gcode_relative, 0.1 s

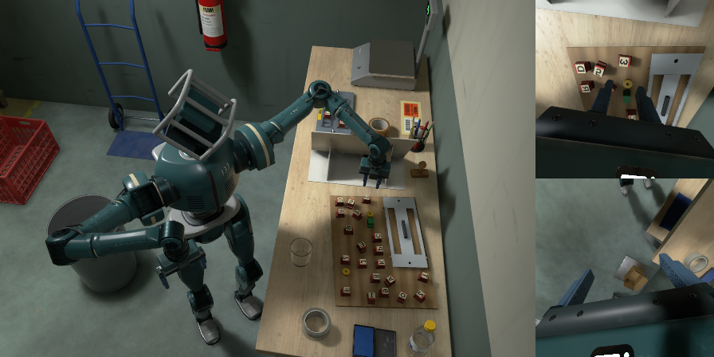R 360 -210 346, 0 0 -100, 0 100 0, 110. L 277 602 148, 0 0 -100, 74 67 0, 39. Base. Camera 1071 -324 1560, -56 32 -76, 52 85 -3

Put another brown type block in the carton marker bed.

T2 G91 G1 X-3.9 Y2.7 Z-13.2 A-0.1 B0.0 C1.6 S38.8
